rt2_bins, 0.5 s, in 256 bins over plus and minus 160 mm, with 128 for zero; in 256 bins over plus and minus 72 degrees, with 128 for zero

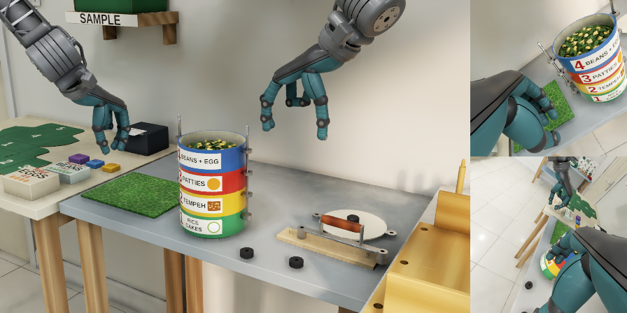R -86 -264 1068, 0 0 -100, 8 100 0, 83, tips 15 -1 124, 24 95 125, 6 99 125, -10 41 66. L -99 140 971, 0 0 -100, -100 0 0, 16, tips 15 -31 124, 24 -62 125, 6 -62 125, -10 -40 66. Base. Camera -814 -603 1294, 80 50 -33, 53 -85 0

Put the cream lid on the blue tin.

0 201 118 77 129 128 81 143 128 141 128 128 118 128 128 112 128 128 128 128 128 128 128 128 128 128 213 128 128 128 128 128 128 128 128 128 128 128 128 128 128 128
